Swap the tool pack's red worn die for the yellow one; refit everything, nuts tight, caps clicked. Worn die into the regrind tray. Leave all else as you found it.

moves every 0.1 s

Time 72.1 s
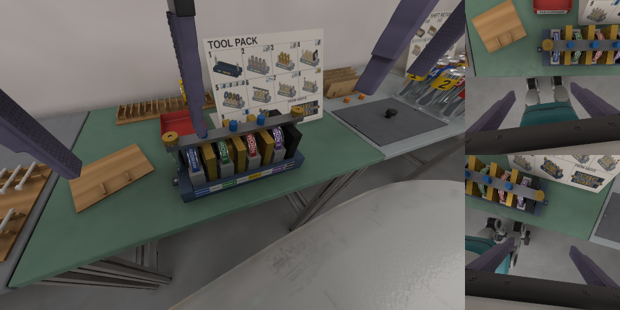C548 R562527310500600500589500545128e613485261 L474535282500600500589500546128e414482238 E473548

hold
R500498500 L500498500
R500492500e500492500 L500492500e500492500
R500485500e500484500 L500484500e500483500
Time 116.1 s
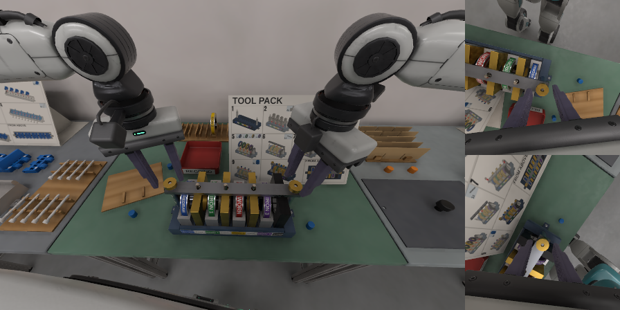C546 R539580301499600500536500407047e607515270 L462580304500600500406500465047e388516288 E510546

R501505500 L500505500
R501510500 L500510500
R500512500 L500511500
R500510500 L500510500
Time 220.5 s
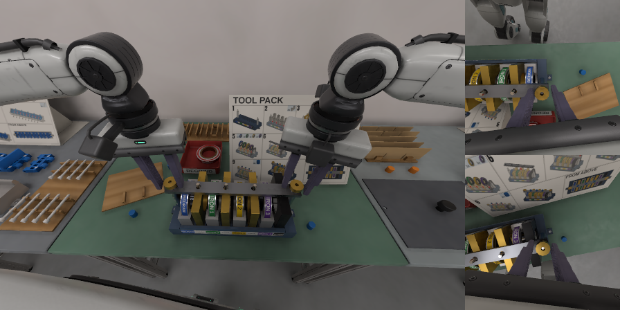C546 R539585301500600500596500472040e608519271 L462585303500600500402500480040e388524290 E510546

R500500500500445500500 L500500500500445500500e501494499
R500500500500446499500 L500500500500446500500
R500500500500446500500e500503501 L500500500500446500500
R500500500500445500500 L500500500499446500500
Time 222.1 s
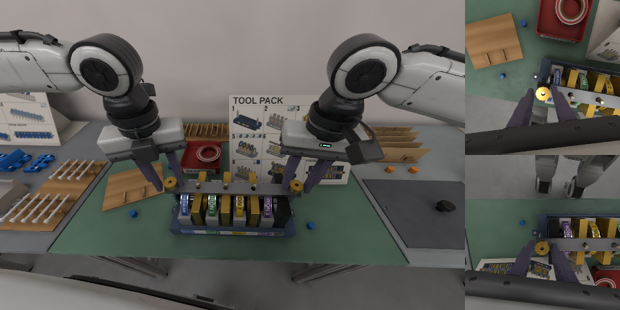C546 R539585301500600500400500508040e608531274 L462585304500600500592500539040e389516288 E510546

R500500500500446500500 L500500500500445500500e501492497
R500500500500447500500 L500500500500447500500
R500500500500455500500 L501499500500456500500
R500500500500466500500 L500500500500467500500
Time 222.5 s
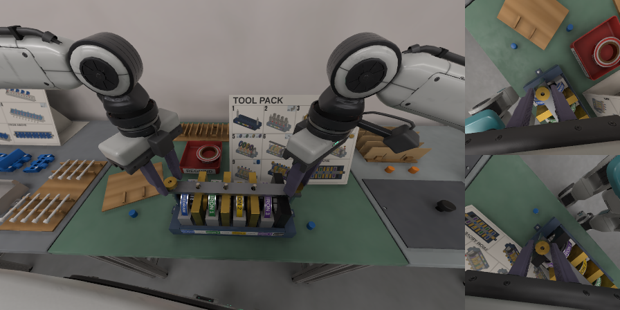C546 R539585301500600500423500436040e607533274 L462585304500600500539500592040e389513287 E510546

R500500500500481500500 L500500500500481500500
hold
hold
R500500500500501500460 L500500500500500500460
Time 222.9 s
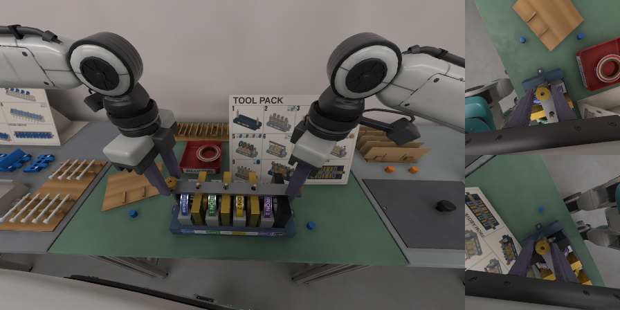C546 R539585301500600500435500424040e607534275 L462585304500600500523500597040e389512287 E510546

hold
hold
hold
hold
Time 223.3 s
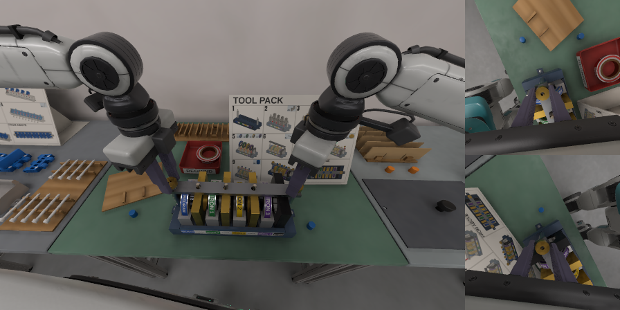C546 R539585301500600500435500424029e607534275 L462585304500600500522500597029e389512287 E510546

hold
R500500500500502500500 L500500500500503500500
R500500500500513500500e501496499 L500500500500514500500
R500500500500527500500 L500500500500527500500
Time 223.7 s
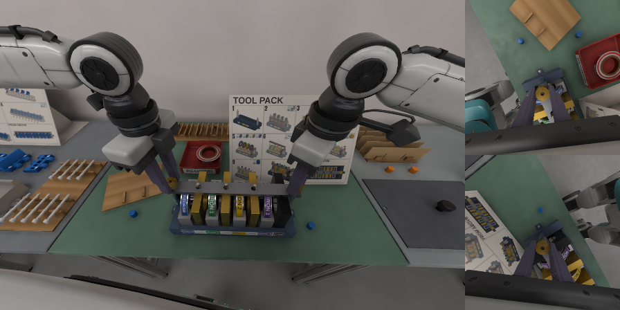C546 R539585301500600500428500430029e607533274 L462585304500600500531500595029e389513287 E510546

R500500500500540500500 L500500500500540500500e498501500
R500500500500549500500 L500500500500550500500
R499500500500554500500 L500500500500554500500
R499500500500555500500e502493498 L500500500500554500500
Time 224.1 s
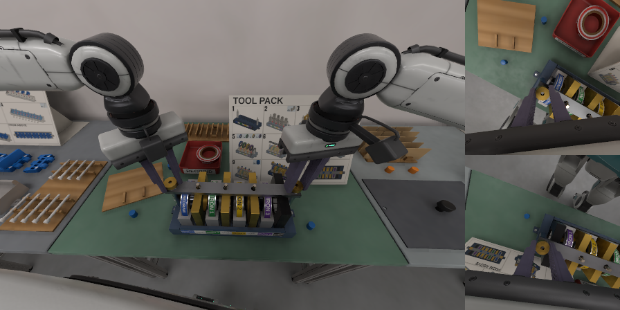C546 R539585301500600500400500494029e607532274 L462585304500600500586500552029e389515288 E510546

R499500500501554500500 L500500500500554499500
R499500500501554500500 L499500499500555499500e499505500
R499500500500555500500 L499500499500555500500
R499500500500555500500 L499500499500554500500
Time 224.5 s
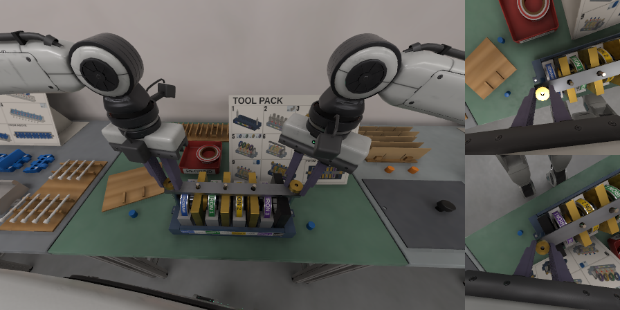C546 R539585301500600500428500570029e608529273 L462585304500600500596500471029e388518288 E510546

R498500500500554500500e500493499 L499500499500554500500e499505501
R498500500500554500500 L499500499500555500500
R498500500500555500500 L499500500500555500500
R498500501500555500500 L499500500500554500500e499504501
